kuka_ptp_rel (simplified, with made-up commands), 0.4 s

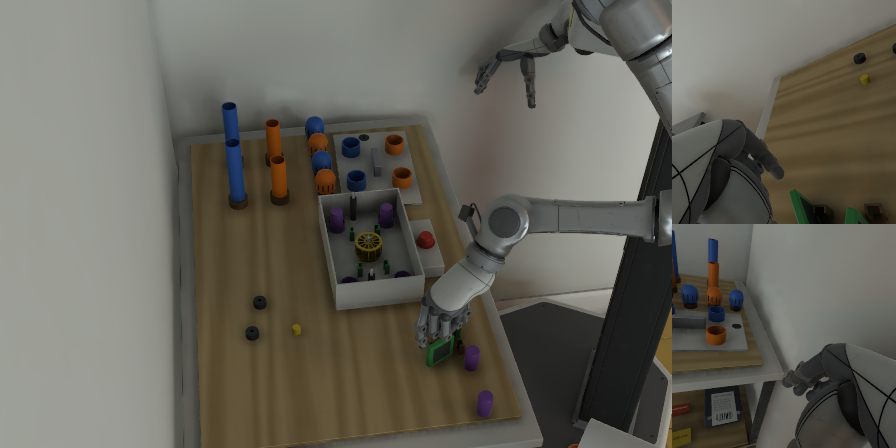R joints -42 19 -27 131 -4 -44 35, 275 -204 900, 5 33 -94, 99 -11 1, 104, tips 9 -10 133, 25 112 135, 7 113 135, -11 113 131. L joints -45 15 2 122 -16 -60 66, 194 493 887, 0 -1 -100, -49 -87 1, 47, tips 12 -8 134, 16 -94 135, 6 -47 80, -11 -43 71. Torso joints 939. Base. Camera -49 1509 2079, 29 -68 -68, -92 -39 -1

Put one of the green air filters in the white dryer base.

L: PTP_REL {A1 0.86, A2 -0.95, A3 -0.25, A4 -3.45, A5 -1.67, A6 2.65, A7 0.16}
L: GRIP(40.2)
L: SET_thumb({thumb_x 1.3, thumb_y -5.4, thumb_z 0.1})
L: SET_index({index_x 1.0, index_y 4.0, index_z 0.0})
